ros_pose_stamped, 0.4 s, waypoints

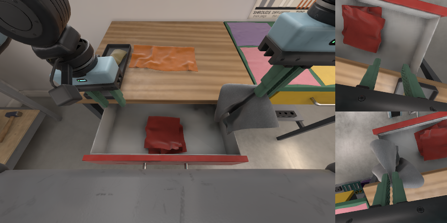R 388 -202 939, -6 1 -100, 1 100 1, 7. L 413 150 860, 0 -8 -100, 1 100 -8, 40. Base. Head 0 60. Camera 230 0 1124, 50 0 -87, 0 -100 0
right_pose: {position: {x: 0.3879, y: -0.2022, z: 0.9390}, orientation: {x: -0.007, y: -1.000, z: -0.005, w: 0.029}}
right_gripper: {position: 0.0067}
left_pose: {position: {x: 0.4126, y: 0.1501, z: 0.8605}, orientation: {x: -0.003, y: -0.999, z: 0.042, w: 0.000}}
left_gripper: {position: 0.0401}
base: {forward: 0.0000, left: 0.0000, turn_left: 0.000}
head: {pan: -0.002, tilt: 1.046}

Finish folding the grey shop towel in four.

right_pose: {position: {x: 0.3944, y: -0.1982, z: 0.9717}, orientation: {x: 0.021, y: -0.999, z: -0.005, w: 0.034}}
right_gripper: {position: 0.0052}
left_pose: {position: {x: 0.4348, y: 0.1498, z: 0.8941}, orientation: {x: -0.118, y: -0.989, z: 0.088, w: -0.011}}
left_gripper: {position: 0.0417}
base: {forward: 0.0001, left: 0.0000, turn_left: 0.000}
head: {pan: -0.002, tilt: 1.044}
